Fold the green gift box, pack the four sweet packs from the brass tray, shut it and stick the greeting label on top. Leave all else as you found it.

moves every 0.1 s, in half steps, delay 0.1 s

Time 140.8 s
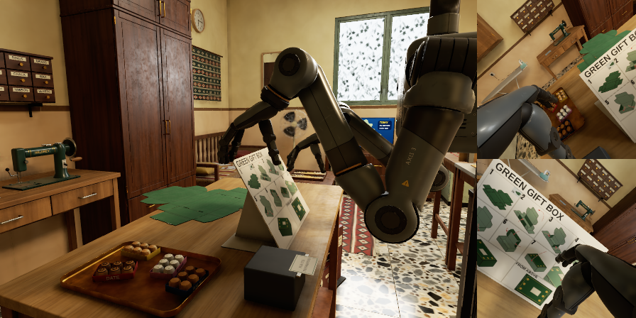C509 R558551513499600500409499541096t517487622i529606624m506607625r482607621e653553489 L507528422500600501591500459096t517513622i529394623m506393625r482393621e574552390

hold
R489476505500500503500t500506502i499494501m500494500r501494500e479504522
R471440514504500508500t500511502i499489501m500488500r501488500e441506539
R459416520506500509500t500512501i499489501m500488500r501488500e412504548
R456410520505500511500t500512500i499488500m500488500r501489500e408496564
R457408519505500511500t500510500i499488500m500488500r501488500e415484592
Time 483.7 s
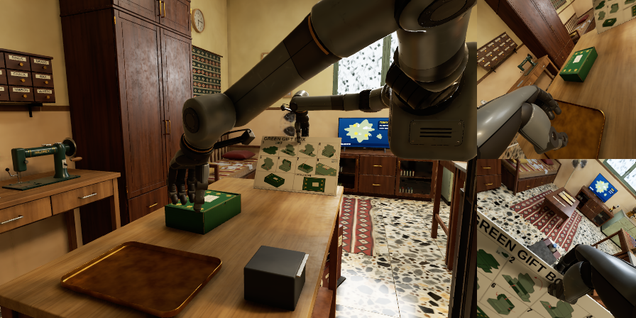C509 R578538646491598480539522589004t517535624i524557624m506554625r487554622e637491567 L475549408495600507551508414035t517479623i526428624m506427625r485427621e552465334

Ri500496500m500499500
R500500500i500496500m500501500
Rt501510497i500497498m500497498r500497499
Rt502520493i499493496m500494497r500496498
Rt503526489i499489494m500492496r500495498
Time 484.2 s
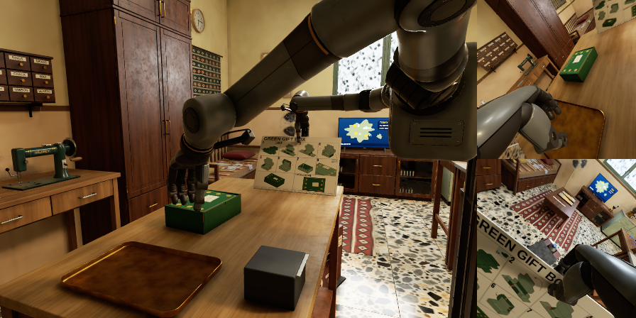C509 R578538646491598480539522589000t517536623i524552624m506552624r487553621e637491567 L475549408495600507551508414035t517479623i526428624m506427625r485427621e552465334

Rt503524490
Rm500492496
Rt503522491
Rr500495498
hold
hold
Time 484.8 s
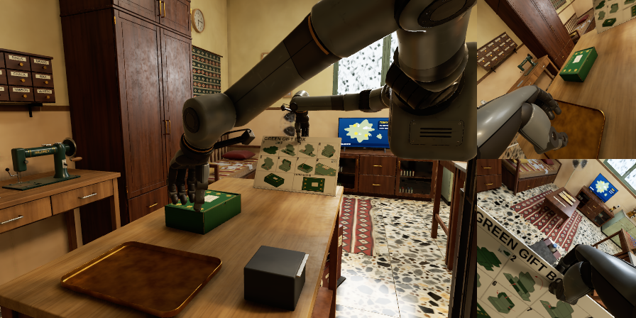C509 R578538646491597480539522589000t517538623i524552623m506552624r487552621e637491567 L475549408495600507551508414035t517479623i526428624m506427625r485427621e552465334

hold
hold
R497496493
R493490485
R488484472
R483480461
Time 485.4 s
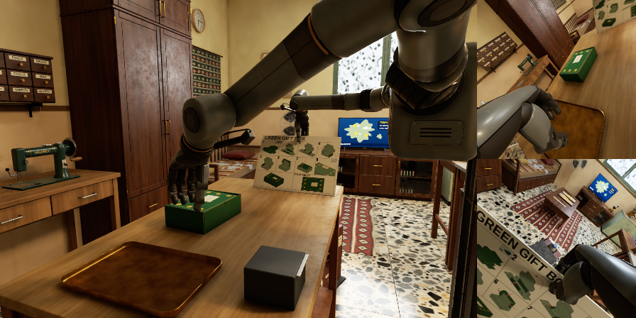C509 R577537644491597480539522589000t517538623i524552623m506552624r487552621e638490567 L475549408495600507551508414035t517479623i526428624m506427625r485427621e552465334

R480478452
R477474449
R479468451
R481462457
R488458469
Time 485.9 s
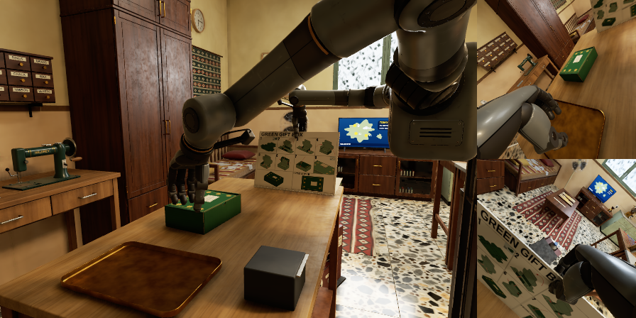C509 R571530632491598480539522589000t517538623i524552623m506551624r487550620e642487567 L475549408495600507551508414035t517479623i526428624m506427625r485427621e552465334

R493456483
R497468493
R498484499
hold
hold
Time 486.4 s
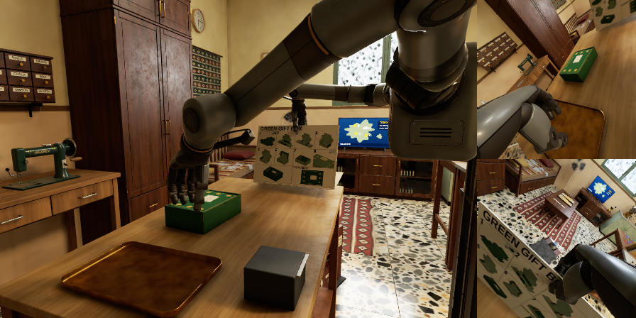C509 R570523629491597480539522589000t517538623i524552623m506551624r487549620e642485567 L475549408495600507551508414035t517479623i526428624m506427625r485427621e552465334

hold
R501496498
hold
hold
R501498498
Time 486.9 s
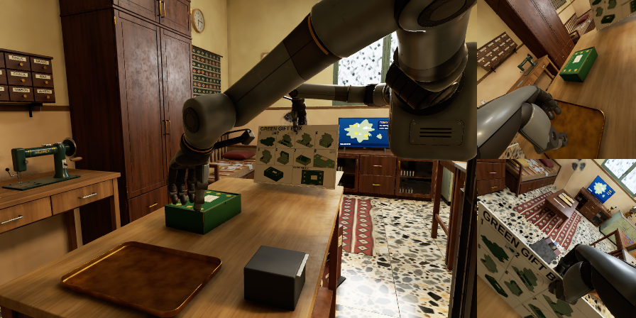C509 R570523629491597480539522589000t517538623i524552623m506551624r487549620e642485567 L475549408495600507551508414035t517479623i526428624m506427625r485427621e552465334

R502496497
hold
hold
hold
R499496494498498499500
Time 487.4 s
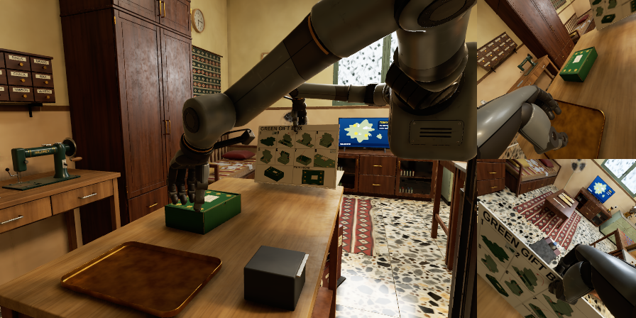C509 R570522628491597480539522589000t517538623i524552623m506551624r487549620e642485567 L475549408495600507551508414035t517479623i526428624m506427625r485427621e552465334

R499492487498496499500
R497486476500492500500
R498482464500488500500
R496476453500484500500e529472494
R496472443500482500500e530464492
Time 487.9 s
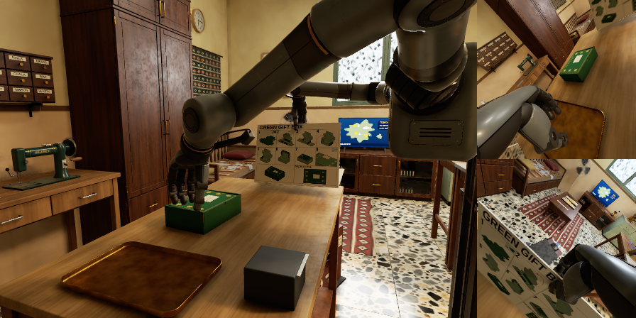C509 R569520622493597479533522592000t517538623i524552623m506551624r487549620e645483567 L475549409495600507551508414035t517479623i526428624m506427625r485427621e552465334

R493466434500478500500
R491466427498474499500
R490464421497472500500
R488466413497470500500
R486466406498468499500
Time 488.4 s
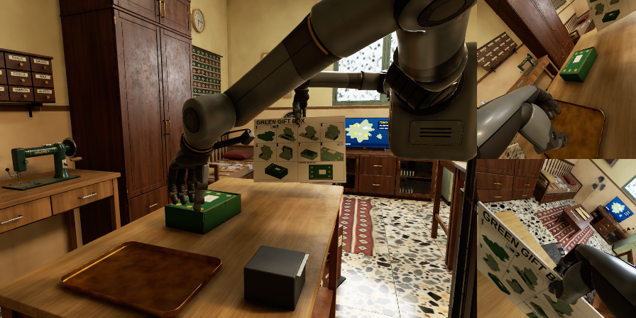C509 R567512603497598478511522597000t517538623i524552623m506551624r487549620e653473564 L475549408495600507551508414035t517479623i526428624m506427625r485427621e552465334

R483466402498466499500
R481470398497464500500
R481474396497464500500
R478478393499462502500
R475482394499460502500
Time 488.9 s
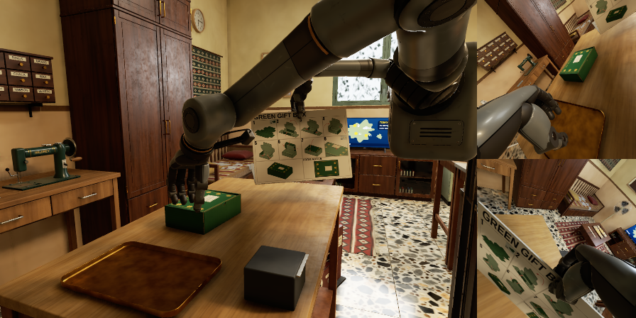C509 R562504573505598479476522595000t517538623i524552623m506551624r487549620e658461559 L475549408495600507551508414035t517479623i526428624m506427625r485427621e552465334

R472490394497460500500
R466496395497460500500
R465502397498460499500t502523490r500499500
R464508396498462499500
R463514397499462502500
